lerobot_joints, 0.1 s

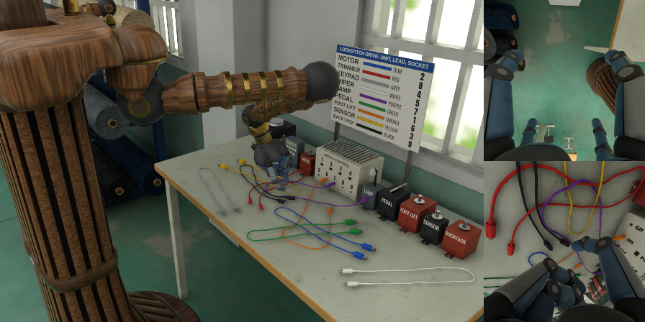R joints 37 95 -121 118 62 -80 143, 613 -222 871, 24 -34 -91, 53 -74 41, 0, tips 0 33 125, 34 0 178, 0 -29 67, -33 0 177. L joints 107 95 -76 115 100 -100 142, 400 650 1162, 0 0 -100, 67 -74 0, 195, tips 0 110 179, 110 0 179, 0 -110 179, -110 0 179. Torso joints 344. Base. Camera -351 -1149 1640, 57 69 -45, 77 -64 -2
{"right_j1.pos": 36.6, "right_j2.pos": 94.8, "right_j3.pos": -120.6, "right_j4.pos": 118.5, "right_j5.pos": 62.4, "right_j6.pos": -79.8, "right_j7.pos": 143.3, "right_grip.pos": 0, "right_thumb_x.pos": 0.0, "right_thumb_y.pos": 33.0, "right_thumb_z.pos": 125.0, "right_index_x.pos": 33.5, "right_index_y.pos": -0.2, "right_index_z.pos": 177.7, "right_middle_x.pos": -0.1, "right_middle_y.pos": -28.9, "right_middle_z.pos": 67.3, "right_ring_x.pos": -33.1, "right_ring_y.pos": 0.3, "right_ring_z.pos": 177.4, "left_j1.pos": 107.0, "left_j2.pos": 94.6, "left_j3.pos": -76.5, "left_j4.pos": 115.4, "left_j5.pos": 100.3, "left_j6.pos": -99.9, "left_j7.pos": 142.1, "left_grip.pos": 100, "left_thumb_x.pos": 0.0, "left_thumb_y.pos": 109.7, "left_thumb_z.pos": 178.8, "left_index_x.pos": 109.8, "left_index_y.pos": 0.0, "left_index_z.pos": 178.8, "left_middle_x.pos": 0.0, "left_middle_y.pos": -109.7, "left_middle_z.pos": 178.9, "left_ring_x.pos": -109.8, "left_ring_y.pos": 0.0, "left_ring_z.pos": 178.8, "t1.pos": 343.6, "forward.pos": 0.0, "left.pos": 0.0, "turn_left.pos": 0.0}

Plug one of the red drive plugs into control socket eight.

{"right_j1.pos": 36.5, "right_j2.pos": 94.7, "right_j3.pos": -120.7, "right_j4.pos": 118.3, "right_j5.pos": 62.2, "right_j6.pos": -79.8, "right_j7.pos": 143.4, "right_grip.pos": 0, "right_thumb_x.pos": 0.0, "right_thumb_y.pos": 34.0, "right_thumb_z.pos": 122.9, "right_index_x.pos": 34.5, "right_index_y.pos": -0.2, "right_index_z.pos": 178.7, "right_middle_x.pos": 0.9, "right_middle_y.pos": -10.0, "right_middle_z.pos": 35.7, "right_ring_x.pos": -33.6, "right_ring_y.pos": 0.3, "right_ring_z.pos": 178.0, "left_j1.pos": 107.0, "left_j2.pos": 94.8, "left_j3.pos": -76.2, "left_j4.pos": 115.3, "left_j5.pos": 100.5, "left_j6.pos": -100.0, "left_j7.pos": 142.1, "left_grip.pos": 100, "left_thumb_x.pos": 0.0, "left_thumb_y.pos": 109.7, "left_thumb_z.pos": 178.8, "left_index_x.pos": 109.8, "left_index_y.pos": 0.0, "left_index_z.pos": 178.8, "left_middle_x.pos": 0.0, "left_middle_y.pos": -109.7, "left_middle_z.pos": 178.9, "left_ring_x.pos": -109.8, "left_ring_y.pos": 0.0, "left_ring_z.pos": 178.8, "t1.pos": 340.6, "forward.pos": -0.2, "left.pos": 0.0, "turn_left.pos": 0.0}
